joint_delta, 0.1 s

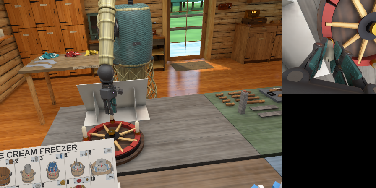R joints 125 -1 -9 99 18 -28 112, 757 -295 129, 0 0 -100, 73 -68 0, 18. Torso joints 746. Base. Camera 1771 -343 696, -88 20 -43, 24 97 -5

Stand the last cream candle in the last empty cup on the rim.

R499500500500500501500496
